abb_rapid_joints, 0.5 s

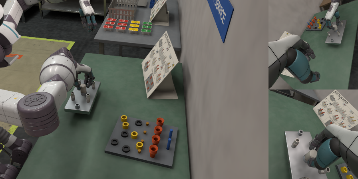R joints 129 21 -95 126 62 -65 64, 521 190 130, 1 0 -100, 64 77 1, 28, tips 21 33 154, 34 81 155, 9 81 155. L joints 104 109 -54 110 126 -78 -40, 452 579 303, 0 0 -100, -71 71 0, 50, tips 21 -23 153, 30 -93 155, 6 -94 154. Torso joints 380. Base. Camera 888 -952 981, -6 81 -59, 99 12 6
T_ROB_R: MoveAbsJ [129.3,20.5,-94.5,126.0,61.6,-65.2,64.1], vmax, fine, tool0;
T_ROB_R: g_MoveTo 27.7;
T_ROB_R: Set_thumb [21.4,32.9,154.0];
T_ROB_R: Set_index [33.7,80.6,155.5];
T_ROB_R: Set_middle [8.8,81.4,155.1];
T_ROB_L: MoveAbsJ [104.1,109.4,-53.6,110.1,126.2,-77.9,-39.7], vmax, fine, tool0;
T_ROB_L: g_MoveTo 49.8;
T_ROB_L: Set_thumb [21.3,-23.0,153.2];
T_ROB_L: Set_index [29.7,-92.8,154.6];
T_ROB_L: Set_middle [6.0,-93.6,154.3];
Set_torso [380.0];
Set_base [0.0,0.0,0.0];

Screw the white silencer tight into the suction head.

T_ROB_R: MoveAbsJ [129.8,15.4,-94.4,126.9,57.8,-80.9,88.5], vmax, fine, tool0;
T_ROB_R: g_MoveTo 9.6;
T_ROB_R: Set_thumb [24.3,57.3,146.2];
T_ROB_R: Set_index [31.7,67.9,150.7];
T_ROB_R: Set_middle [8.1,70.9,150.5];
T_ROB_L: MoveAbsJ [104.1,109.4,-53.7,110.2,126.2,-77.9,-39.7], vmax, fine, tool0;
T_ROB_L: g_MoveTo 49.3;
T_ROB_L: Set_thumb [21.3,-23.1,153.2];
T_ROB_L: Set_index [29.7,-92.8,154.7];
Set_base [0.2,0.1,0.0];
